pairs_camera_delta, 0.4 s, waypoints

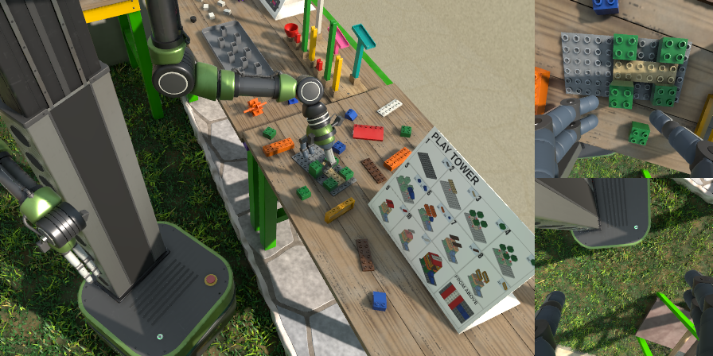R -485 202 1236, 0 62 79, 80 47 -37, 126, tips 0 -75 146, 12 74 147, -12 74 147. L 144 -53 1443, -2 59 81, 61 65 -46, 55, tips 0 37 145, 12 -36 147, -12 -36 147. Base. Camera 1942, 0 -62 -79

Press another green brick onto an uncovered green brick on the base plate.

R: position x=+0 y=+0 z=+0 rotation rx=+0.0 ry=+0.1 rz=+0.0 index index_x=+0 index_y=+0 index_z=+0 middle middle_x=+0 middle_y=+0 middle_z=+0 | L: position x=-37 y=+57 z=-36 rotation rx=-2.0 ry=+5.2 rz=+5.3 grip=+30 thumb thumb_x=+0 thumb_y=+15 thumb_z=+0 index index_x=+0 index_y=-15 index_z=+0 middle middle_x=+0 middle_y=-15 middle_z=+0 | base forward=+0 left=+0 turn_left=+0.0
